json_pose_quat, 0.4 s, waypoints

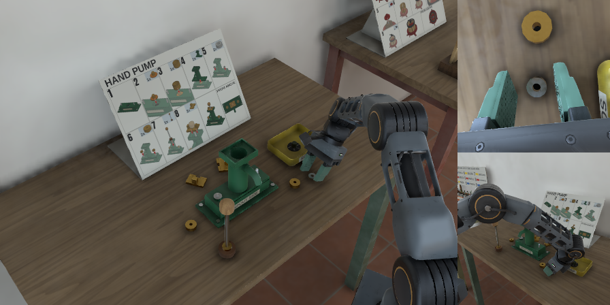R 404 -382 27, 20 50 -84, 93 -37 0, 42. Camera 161 577 1009, 34 -64 -69, -88 -47 0
{"arm": {"position": [0.404, -0.382, 0.027], "rotation": [0.157, -0.795, -0.538, -0.232], "gripper": 0.042}}

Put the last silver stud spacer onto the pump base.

{"arm": {"position": [0.407, -0.378, 0.023], "gripper": 0.002}}
